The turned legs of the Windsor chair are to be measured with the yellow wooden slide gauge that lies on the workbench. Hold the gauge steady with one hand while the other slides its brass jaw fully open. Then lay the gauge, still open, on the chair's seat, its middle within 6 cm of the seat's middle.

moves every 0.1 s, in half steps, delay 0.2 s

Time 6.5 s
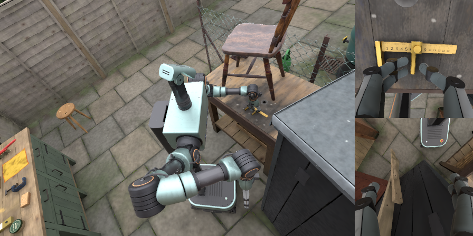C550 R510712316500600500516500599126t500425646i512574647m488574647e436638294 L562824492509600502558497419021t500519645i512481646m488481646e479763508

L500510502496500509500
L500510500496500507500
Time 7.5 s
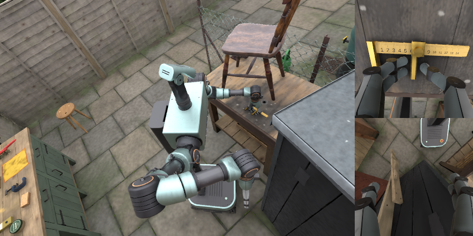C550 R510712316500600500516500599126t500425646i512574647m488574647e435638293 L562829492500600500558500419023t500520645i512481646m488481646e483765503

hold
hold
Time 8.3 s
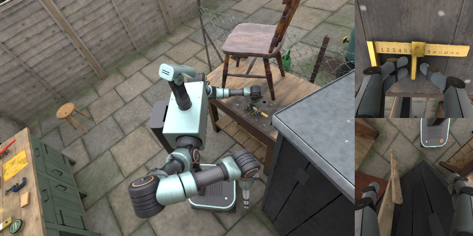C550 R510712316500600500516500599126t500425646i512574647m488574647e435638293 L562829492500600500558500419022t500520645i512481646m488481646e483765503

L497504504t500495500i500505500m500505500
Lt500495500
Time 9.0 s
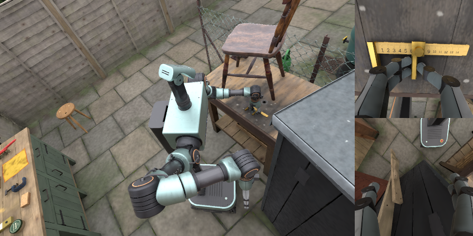C550 R510712316500600500516500599126t500425646i512574647m488574647e436638294 L562829492501600500558499419009t500514646i512488647m488489647e483765503

Lm500520490
R498500502t500504500i500496500m500496500 L496498501
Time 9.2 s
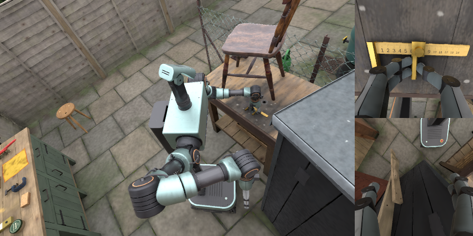C550 R510712316500600500516500599126t500425646i512574647m488574647e436638294 L562829492500600500558499419005t500512645i512489646m488490646e483765503

R504514501503500496500t500512500i500488500m500488500 L493476496500500500500i500520490
R508530500506500493500 L491450486501498496500
R515546499508502491500t500510499i500489499m500489499 L484438462500496490500
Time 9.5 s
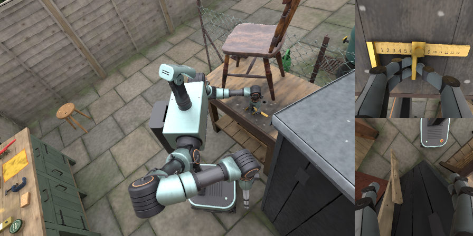C550 R510712316500600500516500599126t500426646i512573647m488573647e436638293 L562829492500600500558500419005t500512645i512490646m488490646e483765503

R517556495508504489500t500507499i500490499m500490499 L473442435497494483500
R519562498508504489500t500506500i500489500m500489500 L464456417494492480500
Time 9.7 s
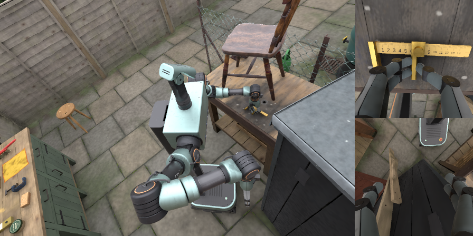C550 R511715317502600502516498599112t500435646i512564647m488564647e436644288 L561825491501600500559499419005t500511644i512490646m488490646e482764505

R522564503506504489500t500506500i500488500m500488500 L462468410488490479500
R521558506506506491500t500506500i500487500m500487500 L464478419485490483500
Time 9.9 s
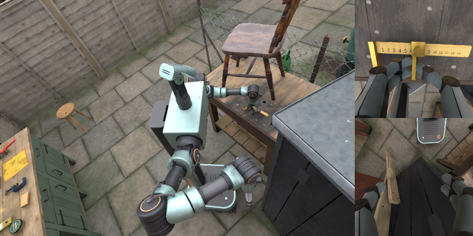C550 R513719316504600504517495599105t500438646i512560647m488560647e439655279 L560820487505600500560497420005t500511644i512490646m488490646e478764505

R518550510504506493500t500507500i500488500m500488500e532646466 L468484436484490487500
R516542512504506493500t500508500i500488500m500488500e525592481 L471488445486492491500
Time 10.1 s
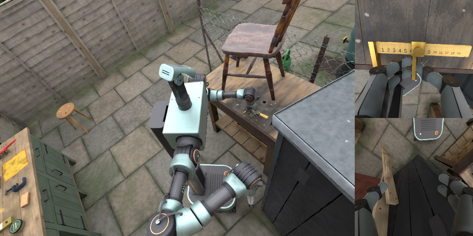C550 R516728316509599508518491598092t500442646i512552647m488552647e442669272 L555815475515599496562488423005t500511644i512490646m488490646e471767502

R516540512501506494500t500509500i500488500m500488500e509534498 L471488445485494493500
R514544511503506495500t500509500i500488500m500488500e506500499 L471488445482494496500
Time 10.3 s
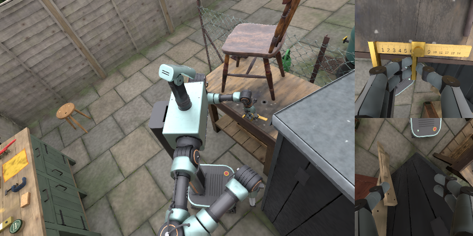C550 R519734317512599509520488597081t500446645i512544646m488544646e446685268 L552814468520598492564480426005t500511644i512490646m488490646e466768498

R514546513505508495500t500509500i500494500m500494500e506542499 L470490447480494498500
R514548513505508495500t500509500i500495500m500495500e515612499 L471490445480494498500
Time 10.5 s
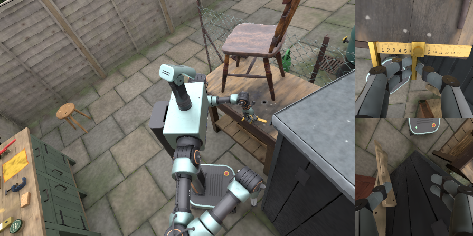C550 R521738318514598510522487597069t500451646i512537647m488537647e447689268 L549813461523596487565475429005t500511644i512490646m488490646e461770493

R515552517507510495500t500512500i500496500m500496500e523668515 L470490440478494499500
R517572528511512496500t500512500 L461488422469494504500
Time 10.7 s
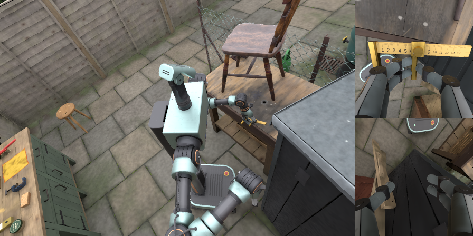C550 R523743319516598511524485596058t500456646i512532647m488532647e448692267 L546812455524595481567469432005t500511644i512490646m488490646e458770490

R514586540513516497500t500505499i500495499m500495499 L453488410460494506500
R503592554516518499500t500503500i500499500m500499500 L454486407455496509500
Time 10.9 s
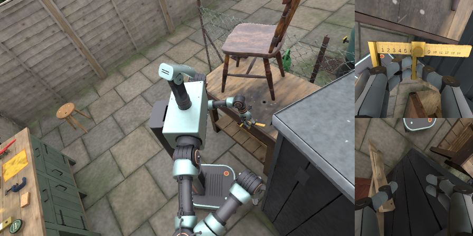C550 R524749321518597513527482595051t500462646i512530647m488530647e450709269 L544811449525593474568464436005t500511644i512490646m488490646e454770485

R494592568520518500500t500506499i500496499m500496499 L456488409451500510500
R486588577524518503500t500514497i500490498m500490498 L460488416448502514500
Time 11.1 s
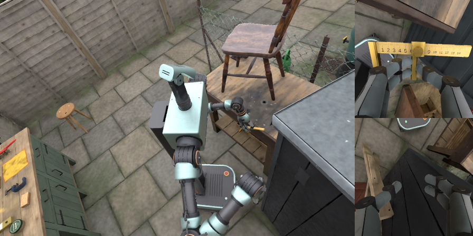C550 R526758324520596517532477592042t500469645i512528646m488528646e451728275 L539809439524589462570457443005t500511644i512490646m488490646e449770480

R481586582525518505500t500503500i500498500m500498500 L465490423446502515500
R476582587529518510500t500497501i500504501m500504501 L471492435448504516500
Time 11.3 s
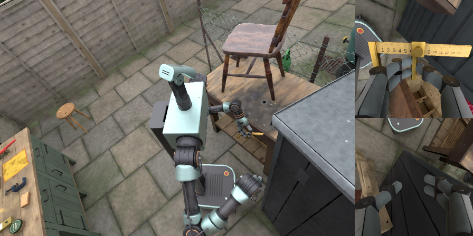C550 R526768331521595523538470588040t500469645i512527646m488527646e449744284 L535808428521582447572450452005t500511644i512489646m488490646e445770475

R471578588534516515500 L473492445447504518500
R469576588539512520500 L477492454447502518500
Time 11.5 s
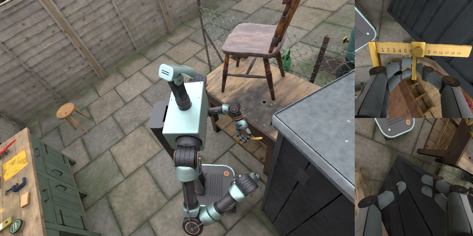C550 R524778340521593531544463582026t500477644i512521645m488521645e445757298 L531807419517572432575446461005t500511644i512489646m488490646e443769474

R470570584544506524500t500499500i500502500m500502500 L480494461449500518500
R473566580550502527500 L484496468449498518500
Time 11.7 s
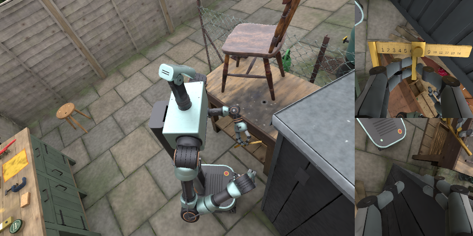C550 R521786349518590541552456574037t500472645i512526646m488526646e439766312 L528806413512558420578444471005t500511644i512489646m488490646e443769474

R477558571551500529500 L487496475451496518500
R481550561553498530500 L490496481458494516500
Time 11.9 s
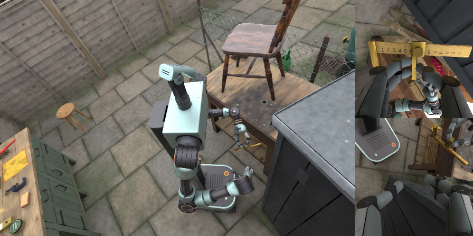C550 R518794358512584554558450565039t500471645i512528647m488528647e436769323 L526805408509543410581445481005t500511644i512489646m488490646e443769475

R483542552553498530500 L493496486462494515500
R483536541553500530500 L494498491471494510500
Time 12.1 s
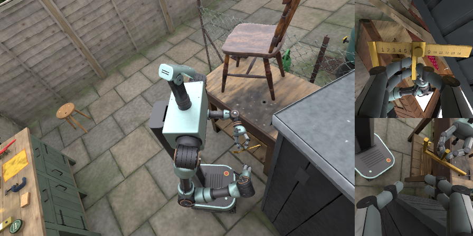C550 R516799365505576565562446558039t500471645i512528646m488528646e435771329 L525804406508531405584447490005t500511644i512489646m488490646e444770475

R485532532553502532500 L495498495480496508500
R487526524551504529500 L495496497489498504500
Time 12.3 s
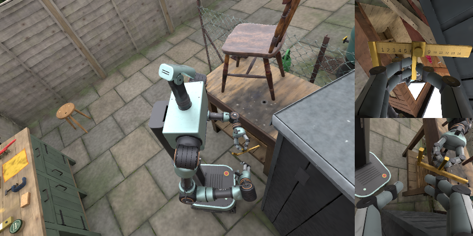C550 R513804371497562578567444548039t500471645i512528646m488528646e437772332 L524804404509517402587451499005t500511644i512490646m488490646e445770474

R487522522549506529500 Lt500475486i500521489m500521489
R489516522542506525500
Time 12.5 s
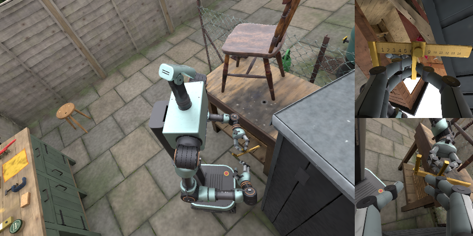C550 R512807376491546589574443536039t500471645i512528646m488528646e439773334 L524804403511508401589454506005t500511644i512490646m488490646e445770473

R491514525535506520500
R493508531526506514500
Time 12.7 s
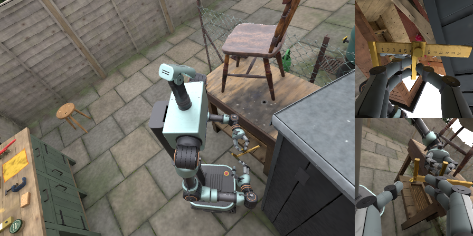C550 R510810379489522597582447522040t500471645i512528646m488528646e442773335 L524803403511505401589455508005t500511644i512490646m488490646e445770472

R495504536516504510500
R495502523507502506500
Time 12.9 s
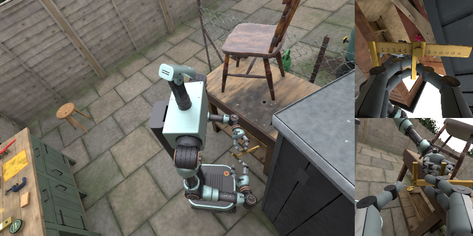C550 R509811381490508599587452513040t500471645i512528646m488528646e444774337 L524803403511505401589455508005t500511644i512490646m488490646e445770472

hold
hold
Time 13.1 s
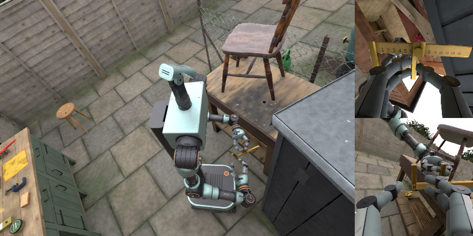C550 R509811385491501600589455508040t500471645i512528646m488528646e445774340 L524803403511505401589455508005t500511644i512490646m488490646e445770472

R498498500
hold
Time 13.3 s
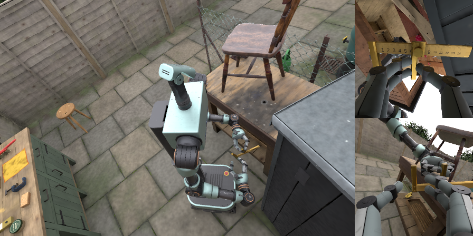C550 R509811386491500600589455508040t500471645i512528646m488528646e445774341 L523803403511505401589455508005t500511644i512490646m488490646e445770472

R497498504t500505500i500495500m500495500
R497500516
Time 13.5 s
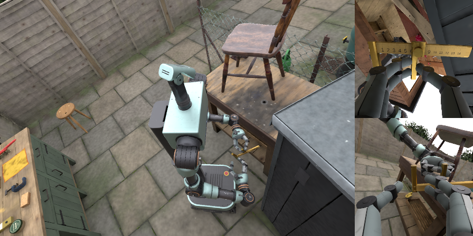C550 R509811386491500600589455508040t500471645i512528646m488528646e445774341 L523803403511505401589455508005t500511644i512490646m488490646e445770472

R496500528
R496500538t500505500i500495500m500495500
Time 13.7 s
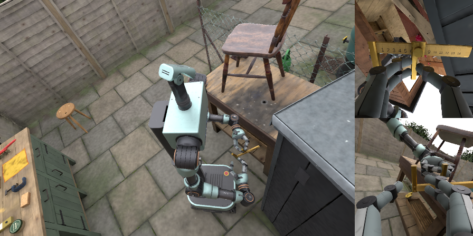C550 R509811386491500600589455508038t500472645i512527646m488527646e445774341 L524803403511505401589455508005t500511644i512490646m488490646e445770472

R496500540t500504500i500495500m500495500
R495498534t500504500
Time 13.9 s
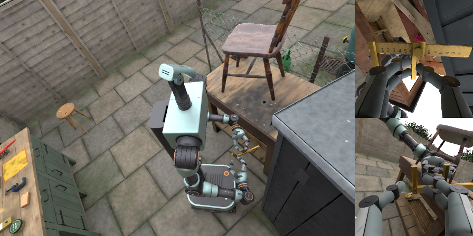C550 R508811389491500600589455508031t500476645i512524646m488524646e444775343 L524803403511505401589455508005t500511644i512490646m488490646e445770472

R495498525502502500500t500504500i500495500m500495500
R497500516t500504500i500495500m500495500
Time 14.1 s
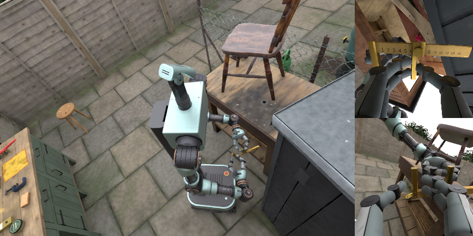C550 R508812393491500600589455508026t500478645i512521646m488521646e444775347 L524803403511505401589455508005t500511644i512490646m488490646e445770472

R498500510t500504500
Rt500504500i500495500m500495500
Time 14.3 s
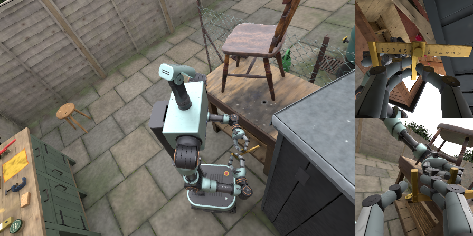C550 R508811395492500600589455508023t500480645i512519646m488519646e443774349 L524803403511505401589455508005t500511644i512490646m488490646e445770472

Rt500504500i500495500m500495500
Rt500504500i500495500m500495500
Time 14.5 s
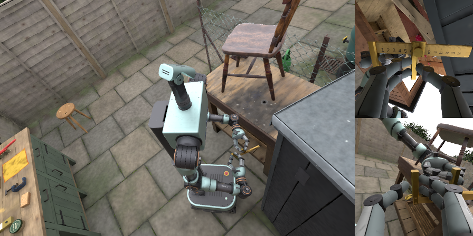C550 R508812397492499600589455507016t500483645i512516647m488516646e443774350 L523803403511505401589455508005t500511644i512490646m488490646e445770473

Rt500504500i500501500m500501500 L500498500
Rt500500501i500499499m500499499
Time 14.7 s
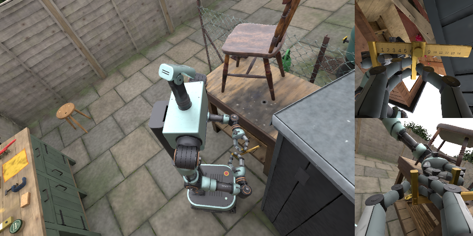C550 R508812397492499600589455507013t500484645i512515647m488515647e443774350 L523803403511505401589455508005t500511644i512490646m488490646e445770472

Rt500510495i500490496m500490496
Rt500519490i500481492m500481492
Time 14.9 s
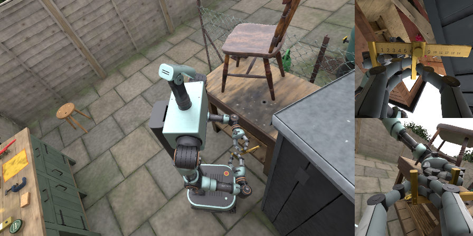C550 R508811397492499600589455507011t500487646i512515647m488514647e443774350 L523803403511505401589455508005t500511644i512490646m488490646e445770472

Rt500526484i500476489m500477489
Rt500524486
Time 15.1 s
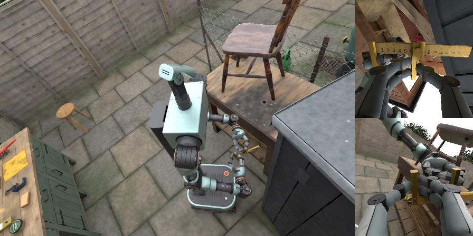C550 R508811397492499600589455507008t500488645i512513647m488513646e443774350 L524803403511505401589455507005t500511644i512489646m488490646e445770473

Rt500524486
hold
Lt500476487i500522489
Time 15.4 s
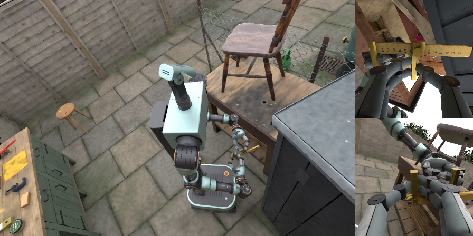C550 R508811397492499600589455507006t500489644i512513646m488512646e443774350 L524803403511505401589455508005t500511644i512489646m488490646e445770472

R496500501 L500498500
R494502501 L504496501
R492502500 L512492501
R488504499 L522486501
L535480501
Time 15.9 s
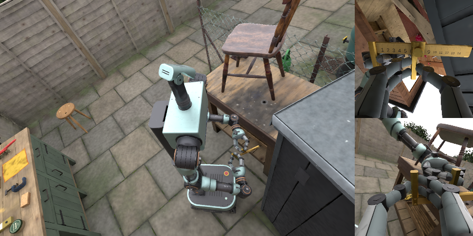C550 R508812397492499600589455506006t500489644i512513646m488512646e443774350 L523803403511505401589455508005t500511644i512489646m488490646e445770473

R488504499 L542476503t500478488i500524488m500524488
L547472502
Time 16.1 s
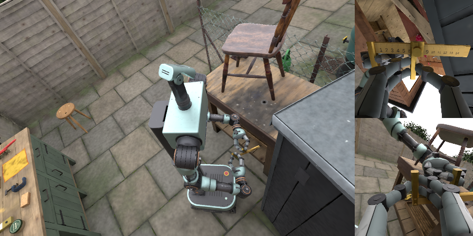C550 R507812397493499600589455506006t500490644i512513646m488513646e443774350 L525803403510505401589456507005t500510644i512488646m488488646e446770473

L547472502
L547472502
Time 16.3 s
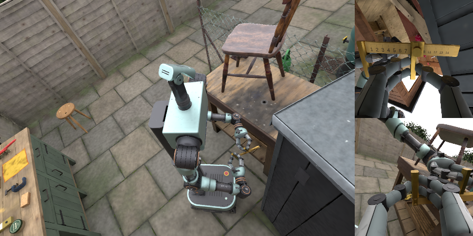C550 R507812397493499600589455506006t500490644i512513646m488513646e442774350 L528801403510505401589456507005t500510644i512488646m488488646e449771473

R490504500 L544474503
Rt500522488m500477490 L540476502
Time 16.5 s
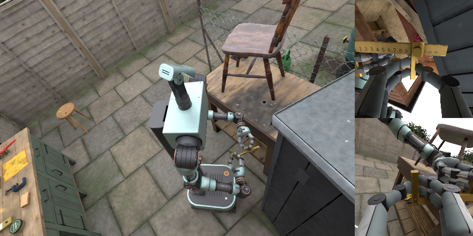C550 R507812397493499600589455506006t500490644i512513646m488513646e442774350 L533799404510505401589456507005t500510644i512488646m488488646e452772474

R488506499 L535480501
R486504499 L526484501
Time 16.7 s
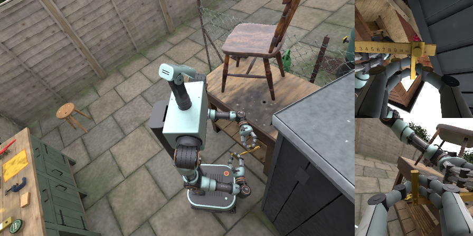C550 R507812397493499600589455506006t500490644i512513646m488513646e442774350 L537797404510505401589456507005t500510644i512488646m488488646e455773474

R484506499i500475488m500476488 L518486500
R484506499t500521487i500475489m500476489 Lt500477486i500524489m500523489
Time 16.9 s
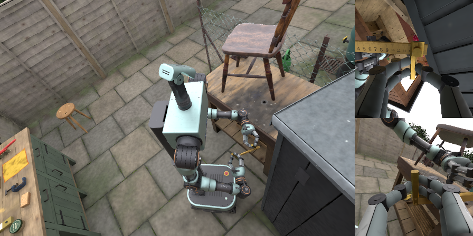C550 R507812397493499600589455505006t500491644i512514647m488514647e442774350 L540796404510506401589456506005t500509644i512487646m488488646e458773475

R488504499 L502492498
R492502500 L496496497
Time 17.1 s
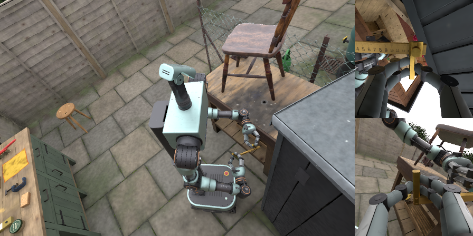C550 R508811397494499600589455505006t500492643i512516647m488515647e442774350 L541795404510506401590456506005t500508644i512486647m488487647e459773475

R496500501 L493498496
R500498500 L492500498
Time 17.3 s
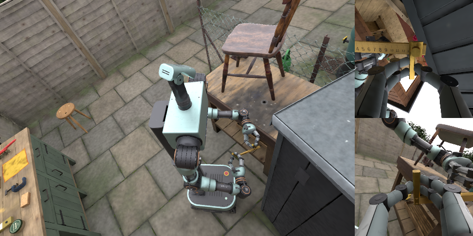C550 R507812397493499600589455505006t500492643i512516647m488515647e442774350 L541795404510506401589456506005t500508644i512486647m488486647e459773475

hold
Rt500523486i500478490m500478490 Li500522490m500522490
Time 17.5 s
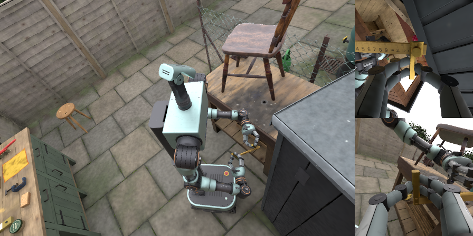C550 R507812397493499600589455506006t500491644i512514647m488514647e442774350 L540795404510505401589455507005t500508644i512487647m488487646e458773475

hold
hold
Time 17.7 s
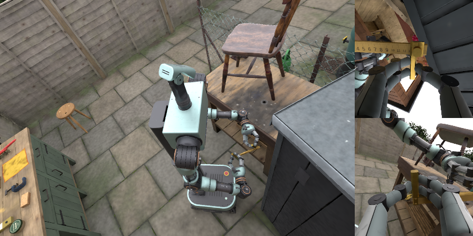C550 R507812397493499600589456506006t500490644i512513647m488513647e443774350 L539795404511505401589455507005t500509644i512487646m488488646e457773475

hold
hold
L496498497
R497496504 L496500497
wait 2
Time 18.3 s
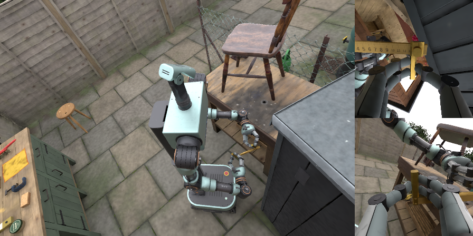C550 R507812397492499600589455506006t500490644i512513647m488513647e443774350 L539795404511505401589455507005t500509644i512488646m488488646e457773474

R500498500i500480491m500480491
Rt500512494i500490496m500490496
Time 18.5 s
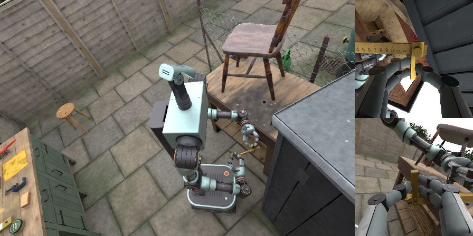C550 R507811397492499600589456506006t500490644i512513647m488513647e442774350 L539796404511505401589455507005t500510644i512488646m488488646e457773474

R498498498t500499500i500500501m500500501
R500498492t500498500i500502500m500502500 Lt500475485m500520491
R499498484t500498500i500503500m500503500
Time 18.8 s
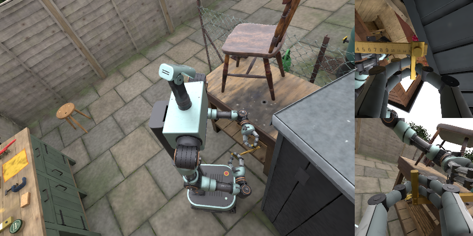C550 R507811397492499600589456506007t500490644i512513647m488513647e443774350 L539796404511505401589455507005t500510644i512488646m488488646e457773474

R501500467t500497499i500504499m500504499
R501500449t500491500i500508499m500508499 L500496502
